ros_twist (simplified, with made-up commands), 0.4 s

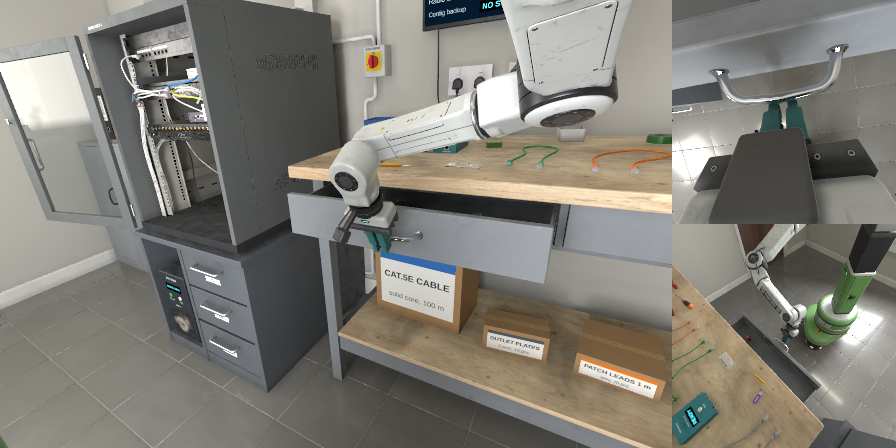R 443 527 40, 32 33 -89, 71 -70 0, 11. Camera 224 -163 386, 16 92 -37, 98 -20 -8

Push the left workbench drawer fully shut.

twist: {linear: {x: 0.163, y: 0.166, z: -0.007}, angular: {x: 0.32, y: -0.32, z: 0.00}}
gripper: {position: 0.011}
